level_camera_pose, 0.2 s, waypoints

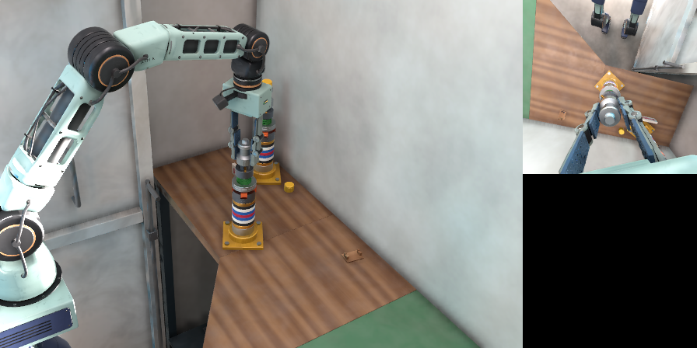R -8 830 1269, 0 100 0, -86 0 50, 39. Base. Camera 1092, 2 57 82, 100 -4 0
R498708567500600500414500550039 B500500500

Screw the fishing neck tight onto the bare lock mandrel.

R498708567499600499446500584032
